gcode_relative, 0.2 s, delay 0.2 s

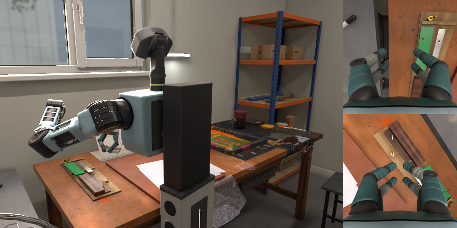R 377 41 145, -24 44 -86, 72 68 15, 12, tips 19 -14 131, 19 14 131, -19 14 131, -19 -14 131. L 590 217 147, 19 6 -98, -11 -99 -8, 53, tips 19 35 131, 19 -34 131, -19 -34 131, -19 34 131. Base. Camera -648 698 574, 66 -73 -21, -74 -67 0

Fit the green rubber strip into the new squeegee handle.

T1 G91 G1 X-11.2 Y12.4 Z-25.9 A-1.3 B0.7 C1.9 S12.3
T2 G91 G1 X-4.8 Y-17.4 Z-26.3 A-0.6 B2.5 C-0.4 S53.9
